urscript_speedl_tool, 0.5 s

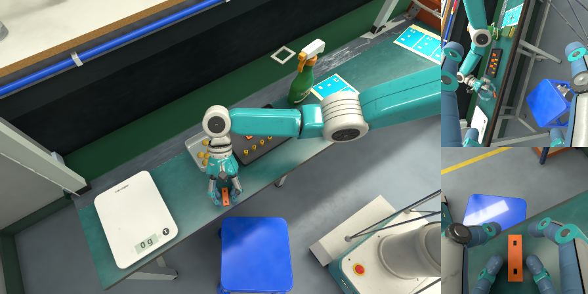R -24 658 202, 6 75 -66, -75 47 46, 43, tips 0 -28 123, 28 0 123, 0 28 123, -28 0 123. L 376 388 -171, -10 47 88, 97 23 -2, 126, tips 0 73 123, 73 0 123, 0 -73 123, -73 0 123. Camera 683, -5 88 48, 100 6 0

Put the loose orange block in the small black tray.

speedl(in_tool([-0.003, 0.003, 0.007, 0.00, 0.00, 0.00]), a=5) # right
rq_move(219) # right
set_thumb([0.000, 0.023, 0.000]) # right
set_index([-0.026, 0.000, 0.000]) # right
set_middle([0.000, -0.024, 0.001]) # right
set_ring([0.026, 0.000, 0.001]) # right
speedl(in_tool([0.000, 0.000, 0.000, 0.00, 0.00, 0.00]), a=5) # left
rq_move(0) # left
set_thumb([0.000, 0.000, 0.000]) # left
set_index([0.000, 0.000, 0.000]) # left
set_middle([0.000, 0.000, 0.000]) # left
set_ring([0.000, 0.000, 0.000]) # left
